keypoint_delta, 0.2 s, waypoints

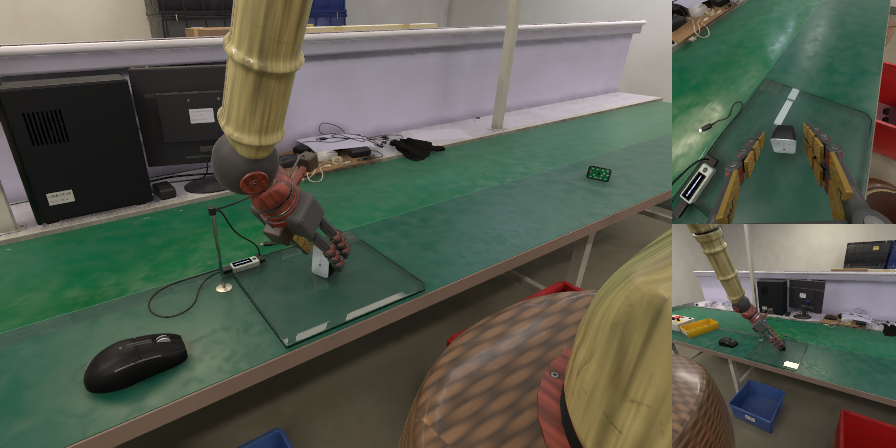R -30 377 662, 30 78 55, 87 2 -50, 62. Camera 1181, -1 44 90, 100 1 0

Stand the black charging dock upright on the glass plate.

R511485519483525467483525467
